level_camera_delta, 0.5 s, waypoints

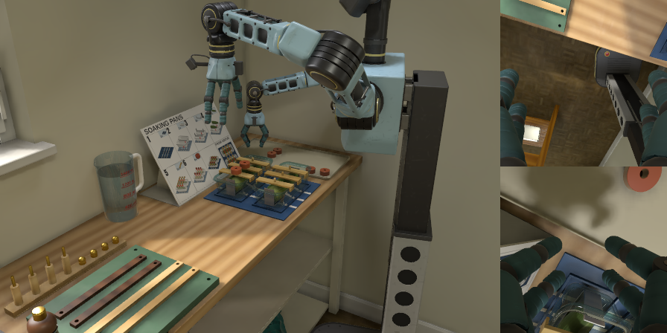R 7 724 1858, 0 100 -1, 100 0 -3, 37, tips 19 -27 131, 19 27 131, -19 27 131, -19 -27 131. L -69 357 1134, 0 100 0, 28 0 96, 112, tips 19 66 131, 19 -66 131, -19 -66 131, -19 66 131. Base. Camera 824, -1 41 91, 100 2 0

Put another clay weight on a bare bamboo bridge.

R497499495500500500501t500501499i500500500m500500500r500500500 L496503493500500500500 B516551414
